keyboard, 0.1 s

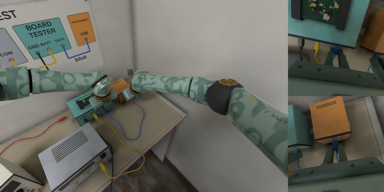R -78 510 487, -34 85 40, 76 -1 65, 16. L -184 512 399, -11 98 14, 76 -1 65, 16. Base. Head -5 46. Camera 1379, 0 72 70, 100 0 0

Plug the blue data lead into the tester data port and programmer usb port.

R> x16 L> x16
